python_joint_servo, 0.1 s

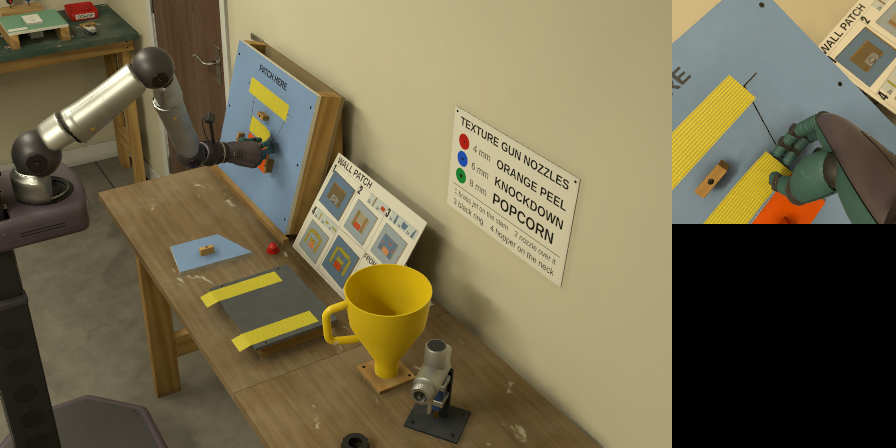R joints 12 58 24 105 6 -61 62, 697 86 236, 78 59 -21, 60 -80 -4, 16, tips 16 32 124, 24 64 125, 6 62 125, -10 40 64, -21 39 59. Torso joints 838. Base. Camera -215 -1934 1334, 42 74 -53, 87 -49 1
arm.servo_j([0.217, 1.011, 0.420, 1.836, 0.102, -1.070, 1.084])
arm.gripper.move(0.016)
arm.move_thumb(0.016, 0.032, 0.124)
arm.move_index(0.024, 0.064, 0.125)
arm.move_middle(0.006, 0.062, 0.125)
arm.move_ring(-0.010, 0.040, 0.064)
arm.move_little(-0.021, 0.039, 0.059)
torso.move(0.838)
base.move(0.000, 0.000, 0.000)

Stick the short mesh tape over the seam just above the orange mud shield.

arm.servo_j([0.244, 1.013, 0.414, 1.838, 0.064, -1.067, 1.108])
arm.gripper.move(0.015)
arm.move_thumb(0.015, 0.032, 0.124)
arm.move_index(0.024, 0.062, 0.125)
arm.move_ring(-0.010, 0.040, 0.066)
arm.move_little(-0.021, 0.040, 0.058)
